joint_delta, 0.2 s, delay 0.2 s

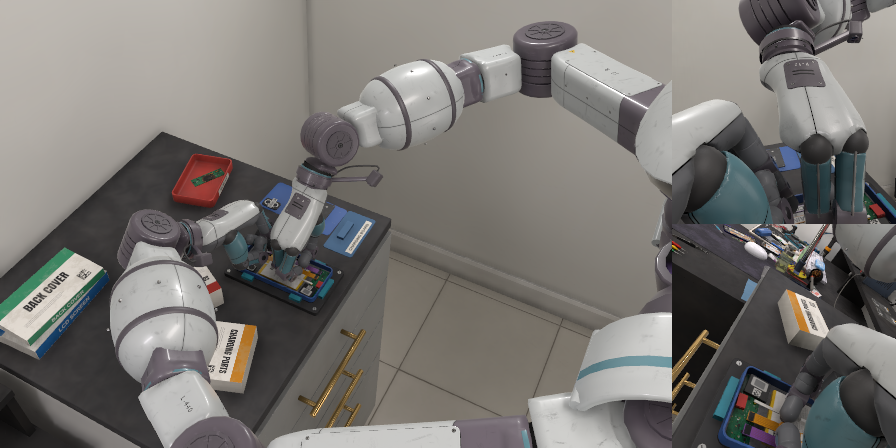R joints 94 47 -84 104 97 -50 -34, 658 -54 915, 1 6 -100, 12 99 6, 0, tips 24 46 133, 27 69 135, 9 54 84. L joints 93 28 -80 71 134 -69 -53, 706 -49 942, -46 -30 -83, -7 95 -31, 0, tips 30 -55 100, 26 -60 154, 8 -54 93. Torso joints 477. Base. Camera 218 628 1911, 32 -60 -73, -88 -47 0

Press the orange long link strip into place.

R502501501502500498503500t501508496i501492496m500500496 Lt500499500i500501500m501500500 B500500500
